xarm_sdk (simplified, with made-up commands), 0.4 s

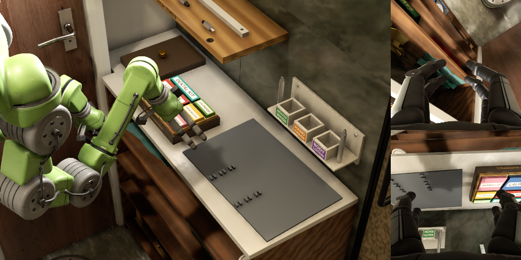R 498 -55 939, 46 4 -89, -5 100 2, 126, tips 18 -83 141, 18 83 141, -18 82 142, -18 -82 142. L 349 204 741, 37 1 -93, -70 66 -27, 37, tips 18 26 147, 18 -26 147, -18 -26 147, -18 26 147. Base. Camera -105 -1255 2152, 35 65 -68, 88 -48 -1
right.set_servo_cartesian([497.7, -54.6, 939.3, 178.8, 27.5, -177.9])
right.set_gripper_position(850)
right.move_thumb(18.4, -83.1, 141.3)
right.move_index(18.4, 83.2, 141.2)
right.move_middle(-18.4, 82.4, 141.7)
right.move_ring(-18.4, -82.5, 141.7)
left.set_servo_cartesian([348.9, 203.6, 741.4, -163.7, 14.5, -128.9])
left.set_gripper_position(249)
left.move_thumb(18.4, 26.5, 146.8)
left.move_index(18.4, -26.4, 147.0)
left.move_middle(-18.4, -26.4, 146.8)
left.move_ring(-18.4, 26.4, 146.8)
base.move(0.0, 0.0, 0.0)

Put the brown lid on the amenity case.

right.set_servo_cartesian([489.8, -141.7, 936.2, 178.8, 23.2, -178.1])
right.move_thumb(18.4, -83.6, 140.7)
right.move_index(18.4, 83.7, 140.8)
right.move_middle(-18.4, 82.3, 141.9)
right.move_ring(-18.4, -82.8, 141.6)
left.set_servo_cartesian([348.7, 203.6, 741.4, -163.8, 14.6, -128.9])
left.set_gripper_position(251)
left.move_thumb(18.4, 26.9, 146.8)
left.move_index(18.4, -26.6, 147.2)
left.move_middle(-18.4, -26.6, 146.9)
left.move_ring(-18.4, 26.6, 146.9)
base.move(0.0, 0.1, 0.0)
